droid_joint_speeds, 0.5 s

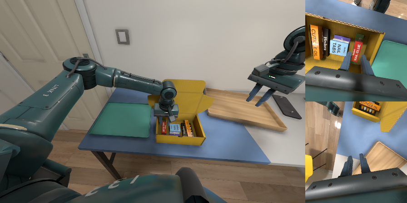R joints 103 46 -89 84 -82 102 -94, 516 -269 248, 0 0 -100, 73 68 0, 22. L joints 95 22 -108 95 93 -73 84, 454 60 65, 0 -1 -100, -21 98 -1, 29. Torso joints 363. Base. Head 17 40. Camera 111 24 501, 73 22 -64, 28 -96 0

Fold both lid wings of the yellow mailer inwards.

[0.00, 0.00, 0.00, 0.00, 0.00, 0.00, 0.00, 0.80, 0.38, 0.38, 0.18, 0.44, 0.00, -0.07, -0.53, 0.73, -0.001, 0.000, 0.000, 0.000, 0.00, 0.00]
